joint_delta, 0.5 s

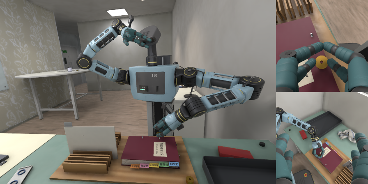R joints 121 39 -43 120 -69 80 -52, 257 3 523, 42 76 -49, 89 -44 9, 112, tips 19 -66 131, 19 66 131, -19 66 131, -19 -66 131. L joints 49 80 -65 132 -64 50 -149, 334 114 90, -4 -76 -64, -100 5 0, 0, tips 19 8 127, 19 -4 126, -19 -18 130, -19 18 130. Torso joints 626. Base. Camera 896 298 438, -87 -43 -24, -43 90 -6

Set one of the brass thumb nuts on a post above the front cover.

L489500493496495492488500t500497498i500505497m500519493r500482493 B500500500
